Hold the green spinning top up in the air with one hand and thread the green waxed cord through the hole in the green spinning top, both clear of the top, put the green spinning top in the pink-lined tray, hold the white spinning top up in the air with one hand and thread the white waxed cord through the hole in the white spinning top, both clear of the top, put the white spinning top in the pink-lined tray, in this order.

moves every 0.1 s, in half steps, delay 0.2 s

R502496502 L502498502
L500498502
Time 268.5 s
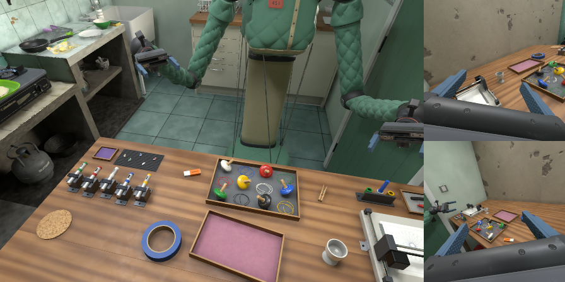C542 R454597449553507416415500447110e466672583 L628623374434507425435543562110e684673527

L494496502500502500500
L484494501500504500500
L474494500500506498500
L464492499502508498500
R500498504 L454488500502510498500
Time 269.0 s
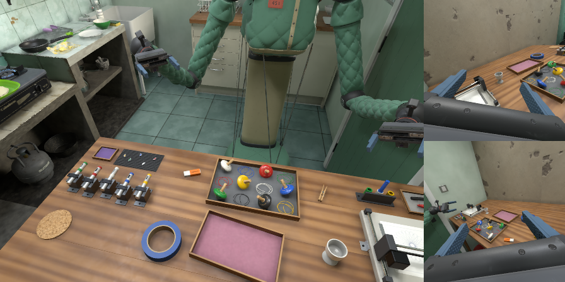C542 R454596449553507416415500447110e466672583 L626623374432507427436543563110e683673526

L442488501502512496500
L430488501502514494500e493488458
R502496502 L422484504502516494500e494486452
L414484507504518494500e492484446
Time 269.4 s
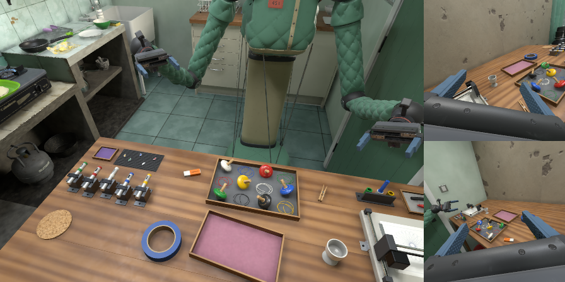C542 R454597449553507416415500447110e466672584 L615622373427510432442544569110e682672519

L406482509503520492500e487482441
L403482512503522490500e485478437
L397484518503524488500e485476435
L395486522503524486500e485472433
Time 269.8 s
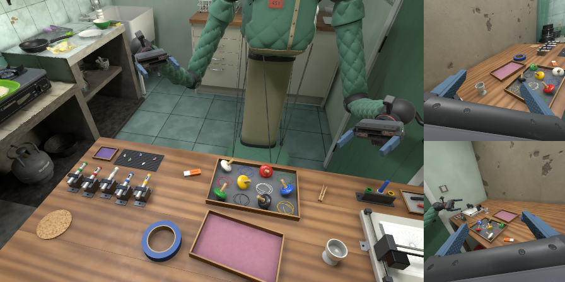C542 R454597449553507416415500447110e466672584 L596619374420516442454545576110e680668508

L392486525503524484500e484468429
L396488528503524482500e482464427
L394492534502526480500e482462425
L397494540502526478500e482456423
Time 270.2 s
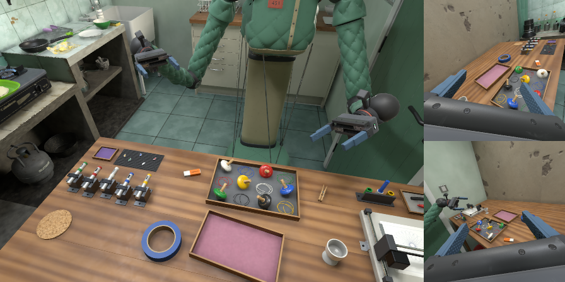C542 R454597449553507416415500447110e466672584 L573617378413526457473548584110e677662495

L401498542502526474500e482452423
L409502543500526472500e482448423
L417508545500524472500e482448425
L425512546500522470500e482444425
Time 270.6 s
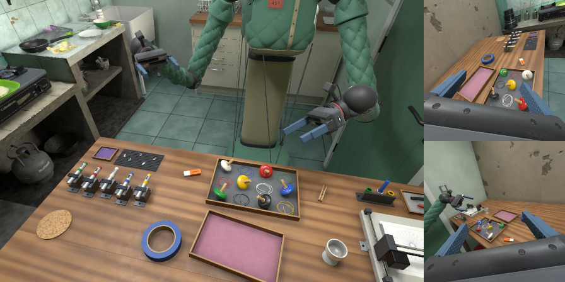C542 R454597449553507416415500447110e467672584 L551617386413542474497549587110e673653480

L434516547499522466500e480438425
L443520545499520464500e480434427
L455526540497518464500e483434433
L467528537497518464500e483432435
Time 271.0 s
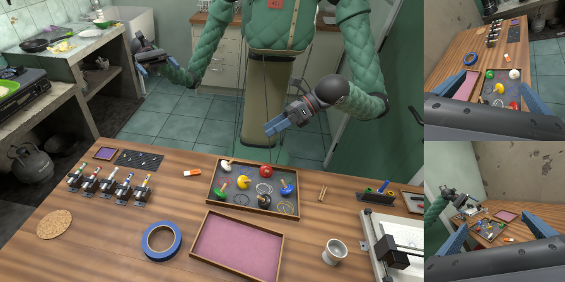C542 R454597449553507416415500447110e466672584 L535620395422561487522547585110e671641465

L478528532497516462500e483430437
L488530527495512462500e483430441
L498532522493510460500e484428445
L507530515493510460500e484426449
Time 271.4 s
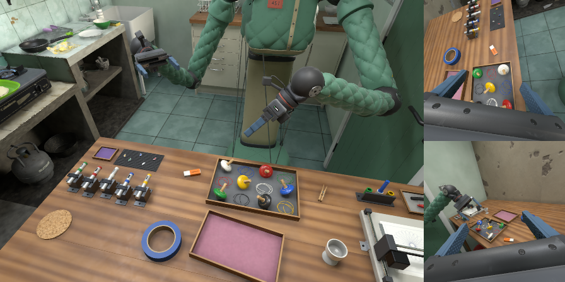C542 R454597449553507416415500447110e466673584 L528627402439579493544540580110e668627453

L517528509493508460500e484428453
L524526504493506460500e484428455
L532524497491504463500e487430459
L538520493491502463500e489428463
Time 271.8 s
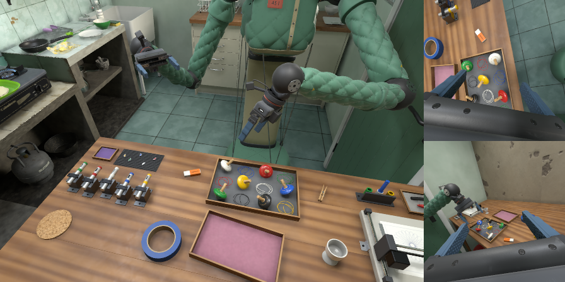C542 R454597449553507416415500447110e467672584 L529633404460591492557531576110e667615445

L543518489491500465500e488434469
L547512486491500467500e488434471
L549510484492498469500e490440475
L551504480490498469500e488442477
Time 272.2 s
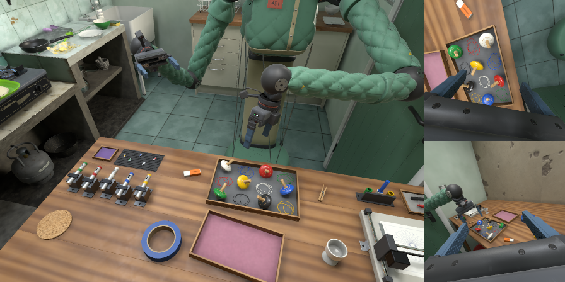C542 R454597449553507416415500447110e467672584 L537639402489598485566518573110e666597436

L549502480490498471500e488448481
L547498480490498475500e491450483
L547496480492496477500e491454485
L545494482492496479500e493460489
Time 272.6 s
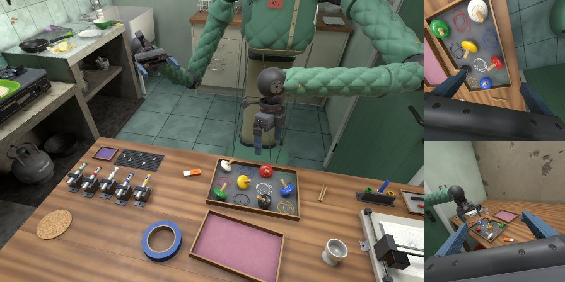C542 R454597449553507416415500447110e467673584 L547641398510597479568509573110e666585432

L539494485492496481500e491466491
L535492485493496485500e491474493
L529494488495498486500e491474493
L525492490497498488500e492480495
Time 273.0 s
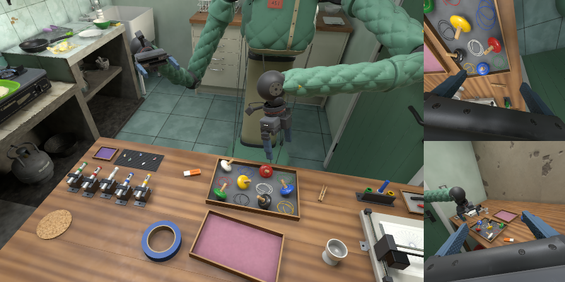C542 R454597449553507416415500447110e467672584 L555640394525593474567503574110e666578430

L519492492497498492500e492490497
L514494495498498496500e490494497
L508496499
hold
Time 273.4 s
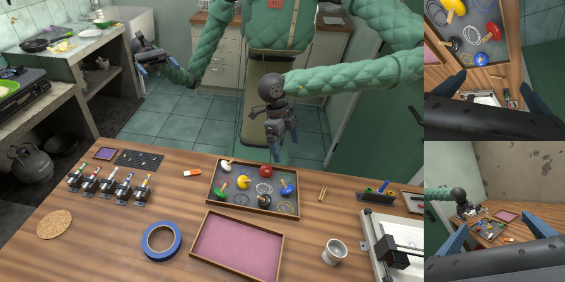C542 R454597449553507416415500447110e467672584 L560640391532590472566500575110e666574430

hold
L502498502500500498500
hold
Le490514501
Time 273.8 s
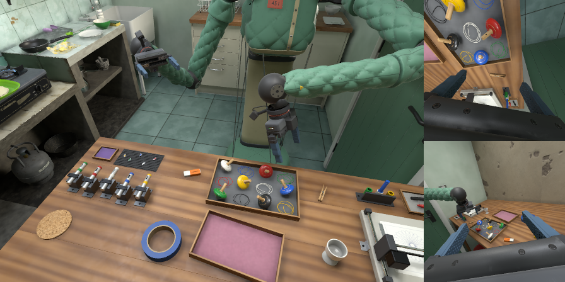C542 R454597449553507416415500447110e467672584 L560640391533590472566500576110e666573429

Le494536506
Le497558512
Le495570516
Le493568517
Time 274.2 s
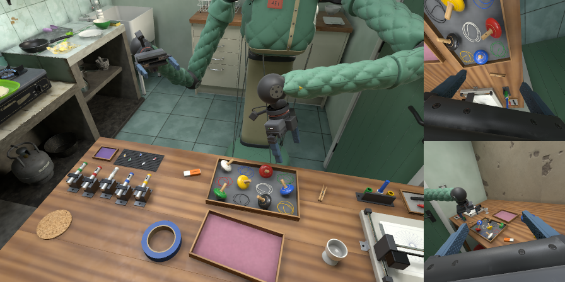C542 R454597449553507416415500447110e466672584 L560639391533590472565499576110e666579431

Le489564517
Le487564519
Le487558519
hold
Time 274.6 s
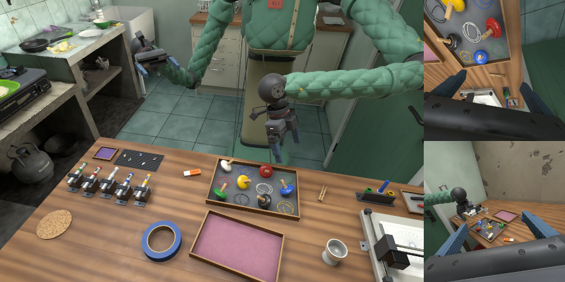C542 R454597449553507416415500447110e466672584 L560640391533590472566499576110e665593435

hold
hold
hold
R507504491500496506460 L502498502502508498460e495482492
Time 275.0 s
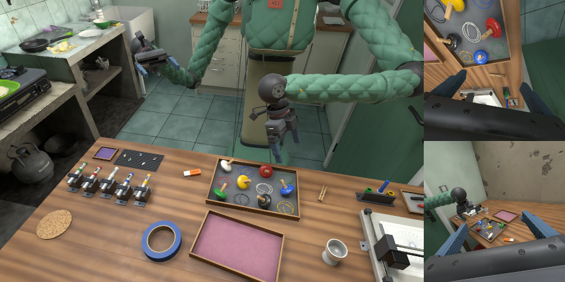C542 R454597449553507416415500447110e467672584 L560640391533590472566499576110e665597436

R514512479503492512460 L502498502506516496460e499458484
R525522462508486519460 L502500502508524493460e498442480
R530530451508482525460 L502502502511530491469e496440480
R534534445508478529470 L502502502513532491500
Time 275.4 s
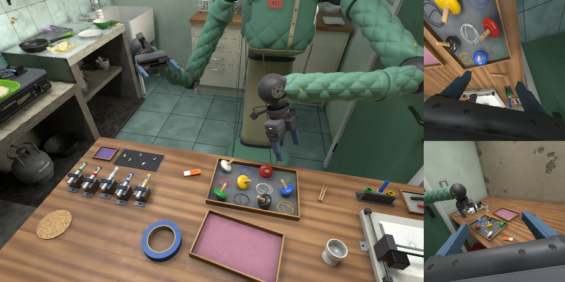C542 R457600444557513419419495442087e462670581 L560640391533590471573495568070e666589433

R534536445510476529500 L504502502513534491500e493476492
R536532445510474529500 L504504504513534489500
R536534445508474527500 L504502504513534489500
R534536445508472527500e456464423 L502504504513536489500
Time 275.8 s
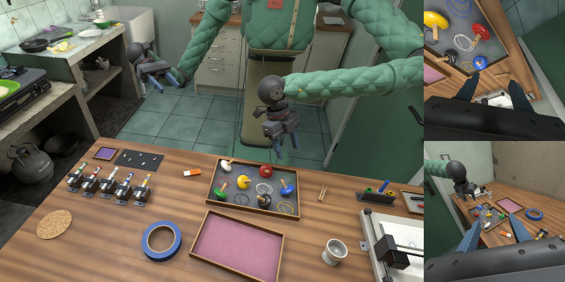C542 R462607434564529429430485430057e452665574 L560641391533590471585485550060e666583432

R532534445508472525500 L502502502513536489500
R532532443506470526500 L502504502513536489500
R532534443506470526500 L502502502513534489500e490484495
R534534443506470524500 L502502502513534489500
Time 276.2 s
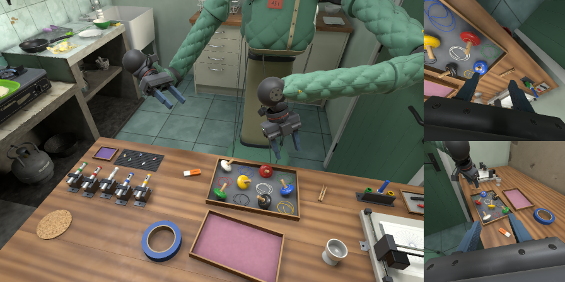C542 R469615421570545445450477417057e442657561 L560643391533590471593473525060e666580431

R532534445508470523500 L502502502513536491500
R532534445508468521500 L502504504513536491500
R532532445506468520500e506464399 L504504504511534489500
R532532445506466520500e516466396 L502504502511536489500
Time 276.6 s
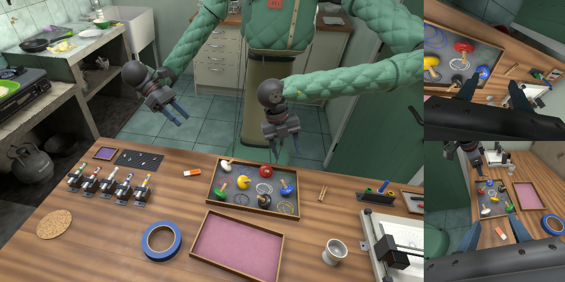C542 R476624408572561467477475406057e436646540 L560644391533590471593464494060e666576430

R530530447507466517500e520462398 L502502502513536489500
R530530447507466517500e524458398 L502500502513534489500
R532532445507466517500e526454398 L500502504513534489500
R532532445507464515500e512436399 L502504504513536489500
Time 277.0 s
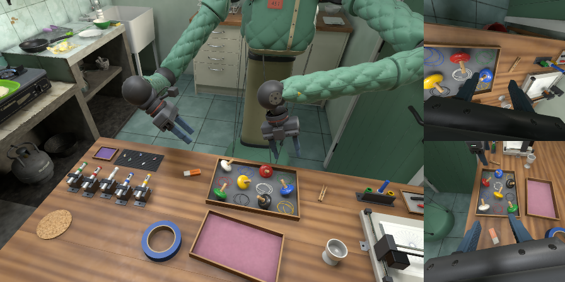C542 R481631397570570485501478402057e438641525 L560645391533590471586459471060e665573429

R528528446507464513500e502418402 L502504502513534489500
R526530446507464511500e506410399 L502502502513534489500
R528530446507464511500e520410396 L500502504513536489500
R528530448509466509500e536412393 L502504504511536489500
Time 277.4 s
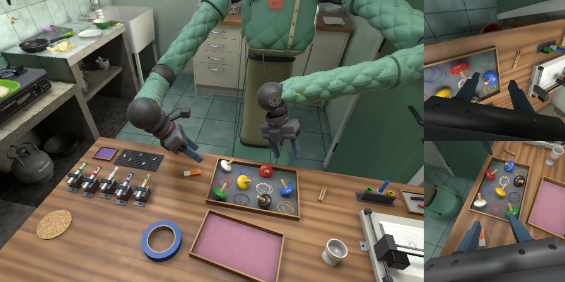C542 R488639383562577510532486406057e440624501 L560647391533590471570456443060e664569429

R528526446509466509500e553410387 L502502502511534491500
R526526446509466507500e575416386 L502502502513534491500
R526524450509466507500e593420386 L502502502513534489500
R521520462506472506500e589432405 L502502504513536489500
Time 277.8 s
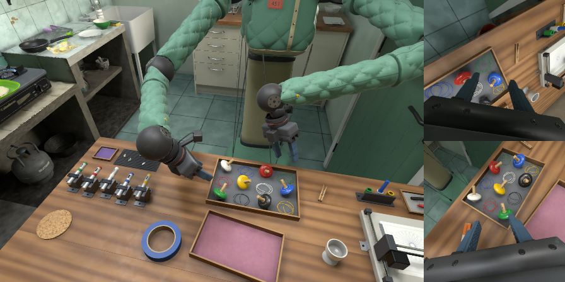C542 R493646372553579531556495417057e448606481 L560648391533590471549458424060e664566428

R514510475504482504500 L502502504513536489500
R505504490502492502500 L502502504511534489500
L500502504511534489500e480490496
L500502502513536489500
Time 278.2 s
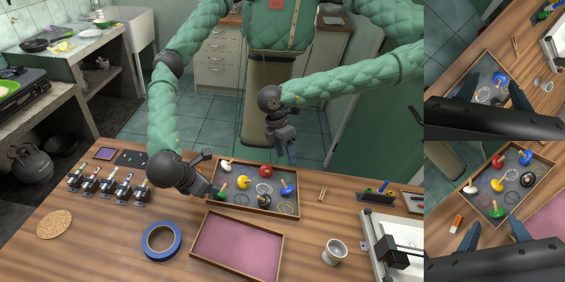C542 R496650365546579542568500426057e458597470 L560649391533590471524462411060e662564427

L502502502513536489500
L502504502513534489500
R504496502 L504504502513534489500
L502504502513536489500e492516501
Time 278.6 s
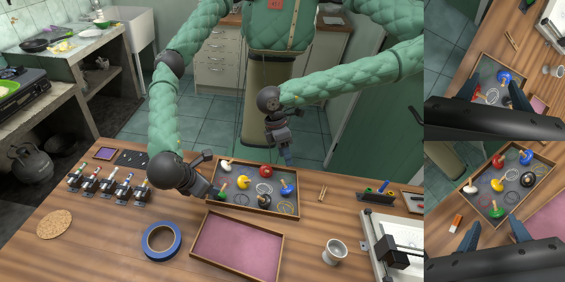C542 R496650365545579542568500426057e458598470 L560651392533590471497470405060e661561427

L502502502511534489500
L502504502511534489500
R502496504 L502502502511534489500
L502502502513534489500
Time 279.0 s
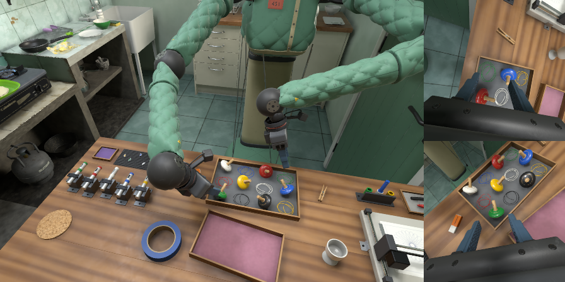C542 R496650365545579542567500426057e458598470 L560652391533590471471480406060e661561427

L502504502513536489500
L502504502513534489500
L502504504511532491500
L500500502509528493500
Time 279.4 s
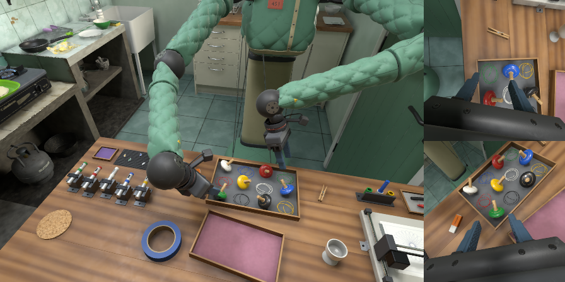C542 R496650365545579542567500426057e458598470 L560653391533590471447492416060e660559427

L502500502508520493500
L502498502504510496500
hold
hold
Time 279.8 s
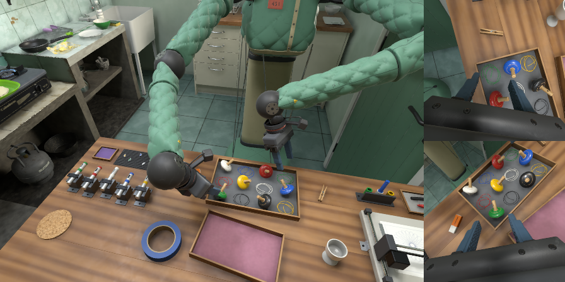C542 R496650365545579542567500426057e458598470 L560654391533590471435500424060e659558426

hold
hold
L504496504
L504494504
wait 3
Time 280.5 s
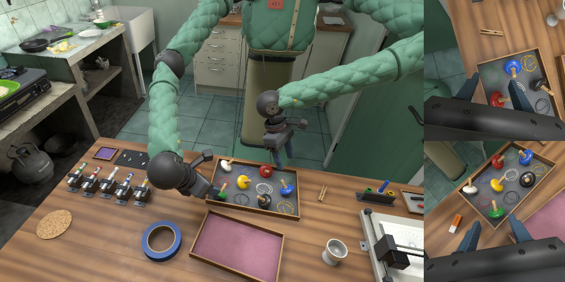C542 R496650365545579542567500426057e458598470 L561654392533590471435499424060e659558427

R508508505
R515520511
R523540518
R528554524
R530554522
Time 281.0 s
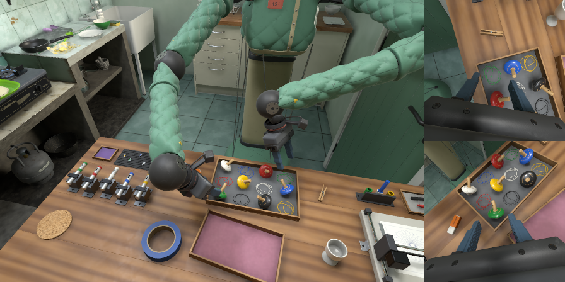C542 R498653366545579541567500426057e458600471 L561654392533590471435499424060e659558427

R526546520
R523536518
R519528517
R515520515
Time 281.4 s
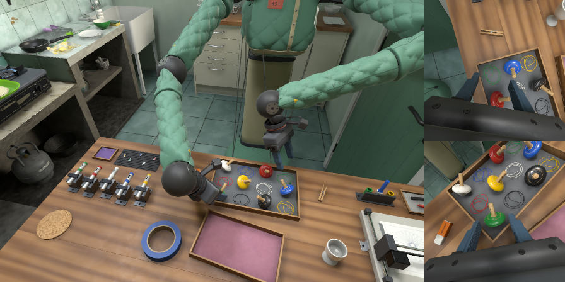C542 R503665370545579542567500426057e459606474 L561654392533590471435500424060e659558426

R513516513
R509508509
hold
hold
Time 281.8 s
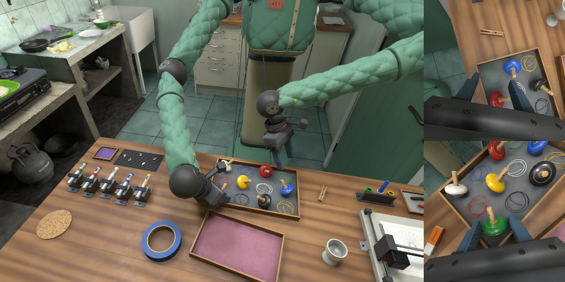C542 R506670373545579542568500426057e459609475 L561654392533590471435499424060e659558427

R502496502500500500460
R502496502500500500460
R502496502500500500460
R502496504500500500460
R502494504500500500490
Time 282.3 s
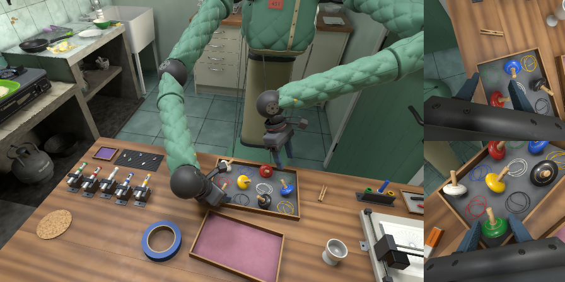C542 R506670373545579542568500426049e459609475 L561654392533590471435500424060e659558427

R502482502500500500490
R504468502500500500490
R502450502
R502432504
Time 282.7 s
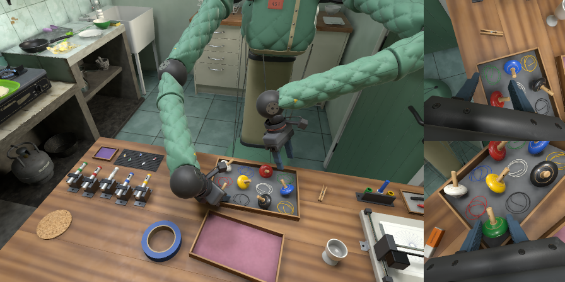C542 R506668373546579542568500426048e458608475 L561654392533590471435500424060e659558427

R503410510500502494500
R506398520501504486500e476466498
R506404530502508476500e467478513
R507418540501512468500
